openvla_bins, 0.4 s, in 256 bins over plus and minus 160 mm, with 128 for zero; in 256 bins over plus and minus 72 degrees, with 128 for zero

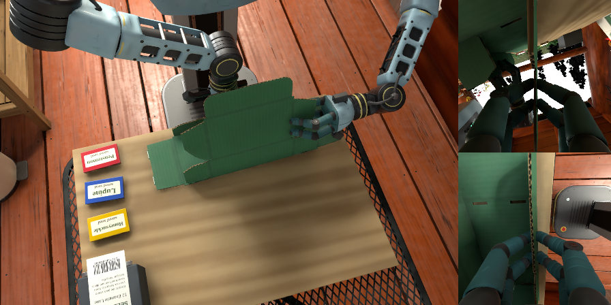R -11 -88 876, 1 46 89, -26 -86 45, 0, tips 19 -5 131, 19 7 129, -19 8 130, -19 -4 130. L 147 -66 799, -96 26 -5, 23 70 -67, 0, tips 18 7 130, 19 -5 131, -19 -3 129, -19 9 130. Base. Camera 1560, 0 -40 -92

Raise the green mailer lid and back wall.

128 128 128 128 128 128 0 128 128 128 128 128 128 128 128 128 128 128 128 126 123 137 128 128 128 0 128 128 128 128 128 128 128 128 128 128 128 128 128 128 128
